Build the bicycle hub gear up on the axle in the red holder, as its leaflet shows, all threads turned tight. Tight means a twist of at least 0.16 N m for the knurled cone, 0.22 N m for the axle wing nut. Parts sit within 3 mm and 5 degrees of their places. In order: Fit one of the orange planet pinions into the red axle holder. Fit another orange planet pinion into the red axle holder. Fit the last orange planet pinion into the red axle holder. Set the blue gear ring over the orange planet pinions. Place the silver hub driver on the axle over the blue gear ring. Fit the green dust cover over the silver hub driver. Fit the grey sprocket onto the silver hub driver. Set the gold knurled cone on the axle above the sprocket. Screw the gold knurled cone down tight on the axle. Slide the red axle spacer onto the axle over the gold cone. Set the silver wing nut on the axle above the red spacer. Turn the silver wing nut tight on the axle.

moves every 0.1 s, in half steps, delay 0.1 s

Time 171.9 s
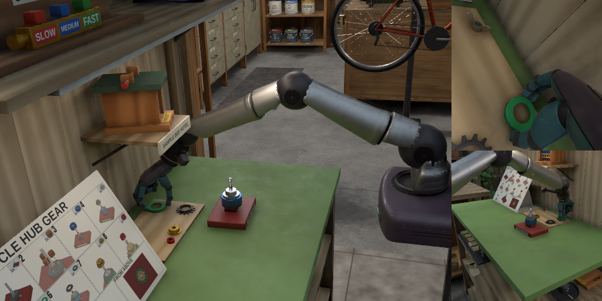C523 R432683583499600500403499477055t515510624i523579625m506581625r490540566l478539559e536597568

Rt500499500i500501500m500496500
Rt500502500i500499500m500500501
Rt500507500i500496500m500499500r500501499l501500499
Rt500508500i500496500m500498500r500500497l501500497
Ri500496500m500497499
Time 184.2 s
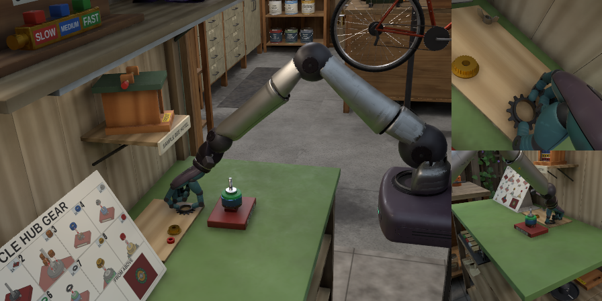C523 R454687578499599484400500503022t516520607i517571607m506544570r490540562l479540556e548580572

hold
R502498501t500502499i500497500
R502486501
R503470499m500500501l500500501
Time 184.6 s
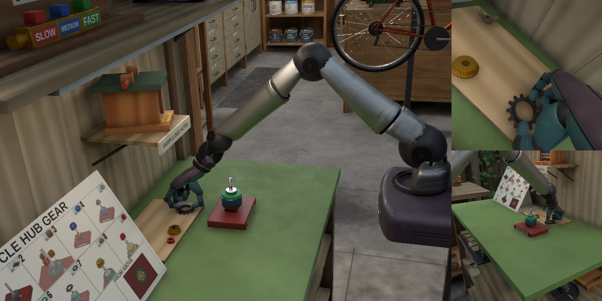C523 R454687578499599484400500503022t516521607i517571608m506544567r490541560l479540554e548580572

R507448499
R512430496
R523412496
R535398495
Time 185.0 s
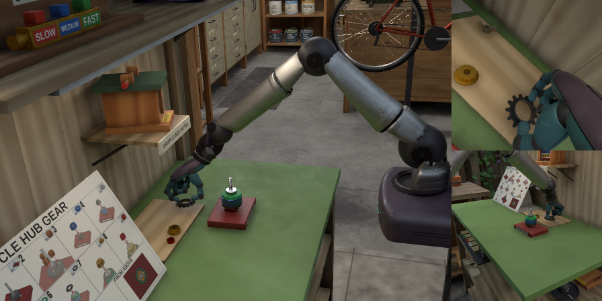C523 R455679577499599484400500503021t516521606i517571608m506544568r490541560l478540555e551576569

R551392492
R565392488
R584406484e585428461
R599420479
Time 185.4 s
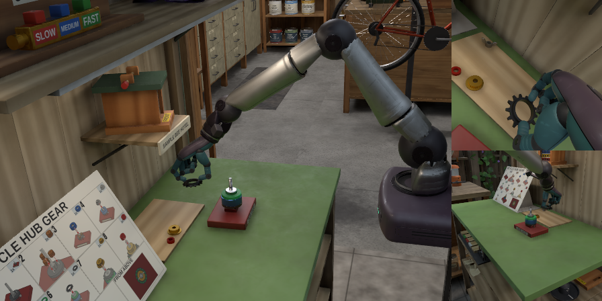C523 R463662576499599484400499503021t516521606i517571608m506544568r490541560l478540555e561565564

R609436477t500502499
R609448477t501503499i501495498m500500499l501500499
R597476479t500504499m500500498r500501499
R578506482i501494498r500501498l500501498
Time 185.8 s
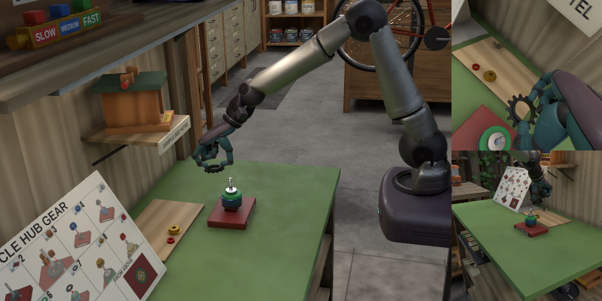C523 R481651572499599484400499504021t517521607i517571608m506544567r490541560l479540554e577554558

R552530489m500501498
R528540494t500503499i501496498
R513530499t500502499m500500501r500500501l501500501
R506516500
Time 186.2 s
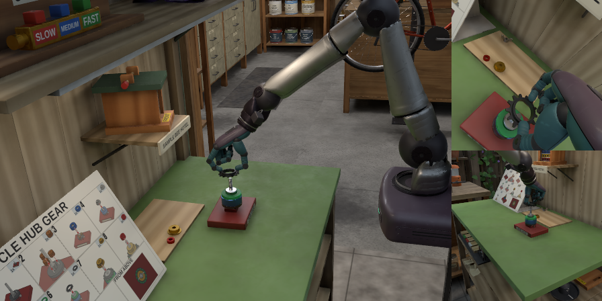C523 R489654570499599484400500503021t516521607i517571608m506545565r490542558l478541553e584551558

Rm500499502
Ri500496499r500499501l500499501
hold
hold
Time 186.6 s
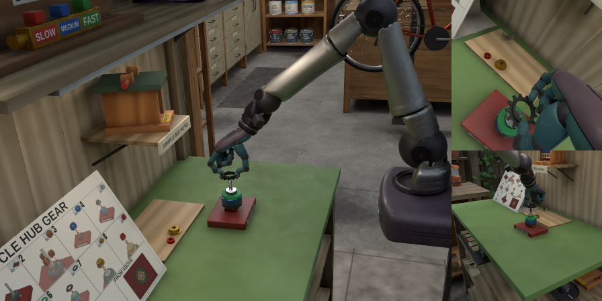C523 R489657570499599484400500503021t516521607i517571608m506544567r490541560l479540554e583551559

R503508503
R503520503
R503538503
R504548501
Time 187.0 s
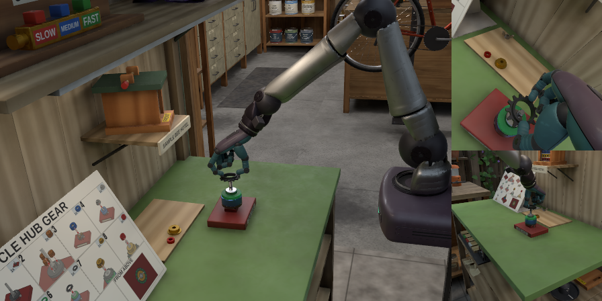C523 R489658570499599484400500503021t516521607i517571608m506544567r490541560l479540554e582552560

R504546501
R502538501
R502528501
R502522501
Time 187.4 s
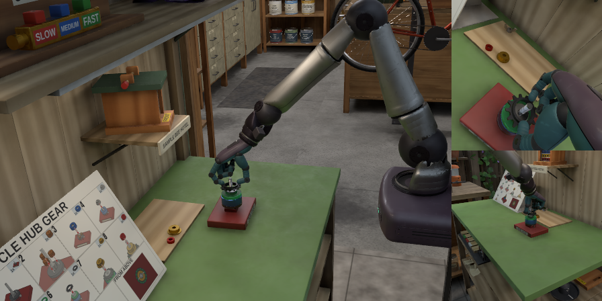C523 R489666570499599484400500503021t516521607i517571608m506544567r490541560l479540554e579554564

R502516501
R503512499
R502508501
hold
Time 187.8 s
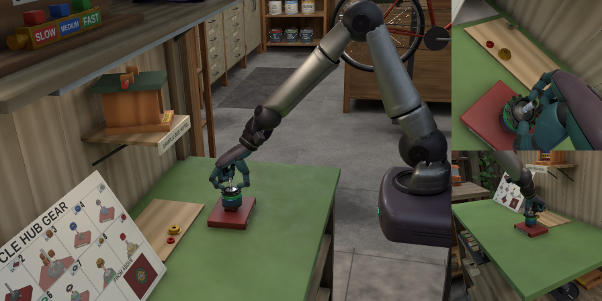C523 R489669570499599484400500503021t516521607i517571608m506544567r490541560l479540554e577555566

hold
hold
Ri500497499
Rt500501500i500499500
Rt500499500i500501500
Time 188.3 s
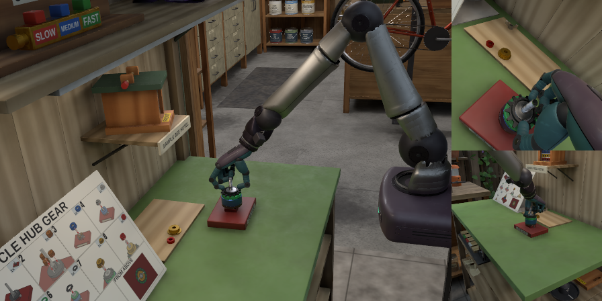C523 R489669570499599484400500503021t516521607i517571608m506544567r490541560l479540554e577556567

Rt500496500i500503500
Rt498495500i499506500
Rt499496500i499506500m500500503r500500502l500500502
Rt500498500m500500505l500500503
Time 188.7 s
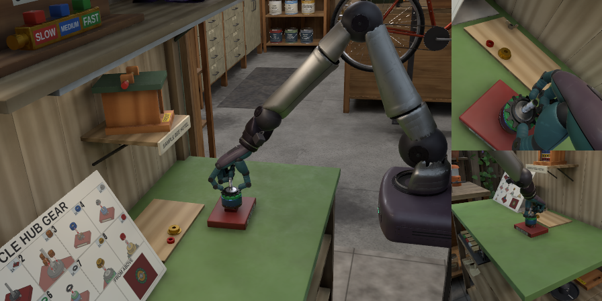C523 R489670570499599484400500503027t515517607i516575608m506544567r490541560l479540555e577556567

Rm500500505r500500502
Rm500500504r500500502
Rr500500502l500500502
Rr500500502
R504486500r500500502
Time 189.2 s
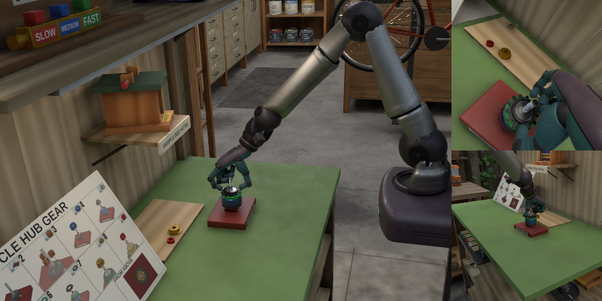C523 R489669570499599484400500503030t516516607i516578608m506543574r490541564l478540558e577556567

R504472500
R503456499r500499501l501499501
R502446501
R502440501
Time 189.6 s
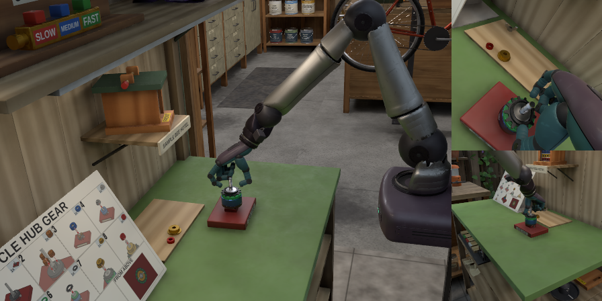C523 R489666570499599484400500503030t516516607i516578608m506543574r490541565l478539559e579554564

R504442501
R502458501
R502476501
hold
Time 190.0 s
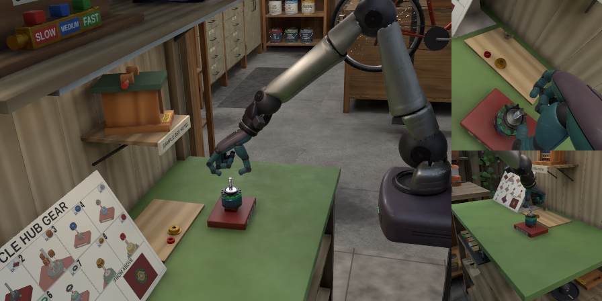C523 R489658570499599484400500503030t516516607i516578608m506543574r490540566l479539560e583551559

hold
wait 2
Rt501498504i500503506m500500505
Rt502491512i501512514m499505523
Rt500482516i504521516m499528544
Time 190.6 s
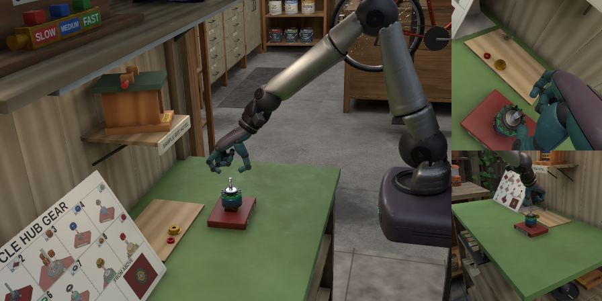C523 R489656570499599484400500503030t516516607i516578608m506543574r490540566l479539560e584551559

Rt497477511i505521509m499552543
Rt499482504i506510503m501554525
Rt500490500i505505500m502534506
Rt500496499i503503499m501516500
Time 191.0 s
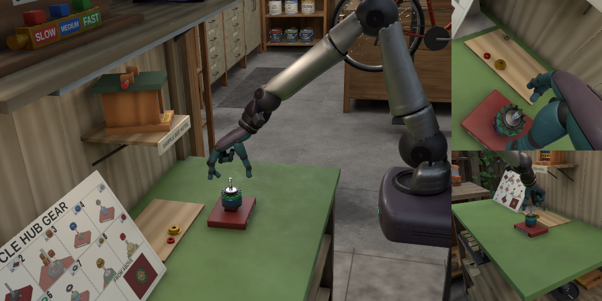C523 R489656570499599484400500503090t515492624i521603625m505590625r490540566l479539560e583551559

hold
R502494501500502500500t499507501i500493501m500493500
R500478500502504501500t500516501i500484501m500488500
R494456498504506500500t500514501i500485501m500488500
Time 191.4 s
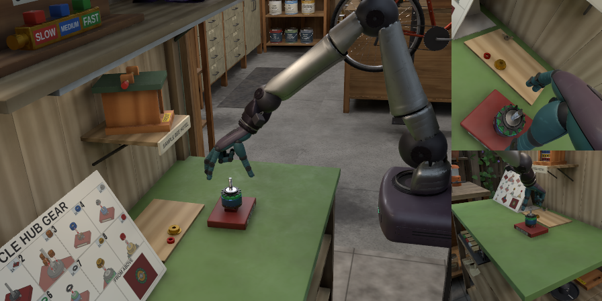C523 R489656570499599484400500503096t515488623i524605624m506605625r490540566l479539560e584551559

R478438489506508500500i500488500m500488500
R460438477509512499500i500488500m500488500
R433474462509516499500i500495500m500489500
R412520451509516499500t500503498i500495500m500495500
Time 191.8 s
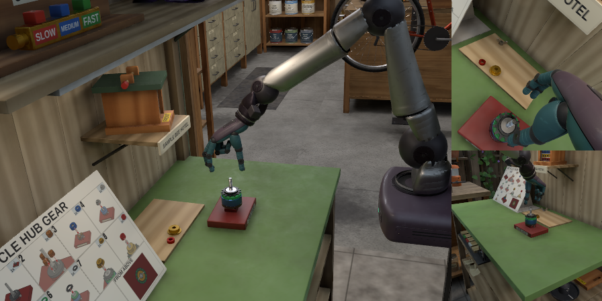C523 R486648569499599487400500508066t515505626i524585625m506586625r490540566l479539560e586550554

R399556444509516499500t500510500m500497500
R395572440511516500500t500504501i500496500m500498500l500500499
R395576438512518498500t500504500i500499500l500501500
R399578440512518498500i500499500
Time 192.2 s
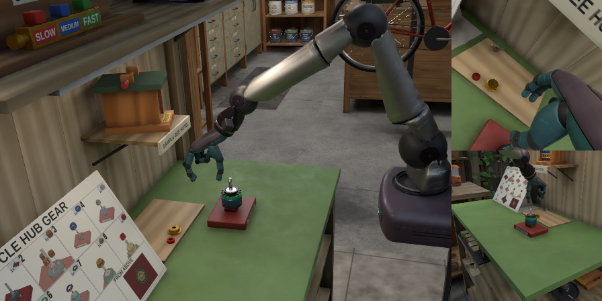C523 R470654561499600492402501517054t515511625i524580625m506580625r490540566l479539560e572555546

R408582446511516500500t500507499i500498499m500497499r500500498l500500499
R421584455509514499500t500501500i500499500m500499500r499500500l500499500e416590414
R444578469506510500500t500502500i500501500m500501500r500500501e433580436
R463568481l500500501
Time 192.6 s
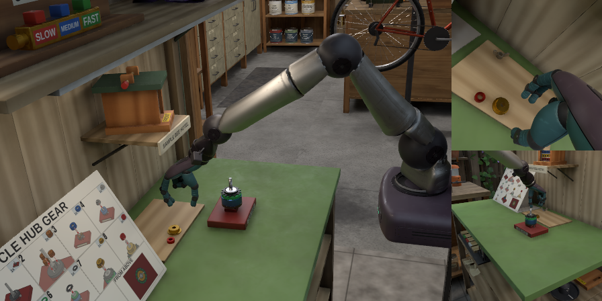C523 R454667552500600498404501527048t515514624i523577625m506578625r490540565l479539559e555569531

R480544490502504501500
R493522497
hold
hold
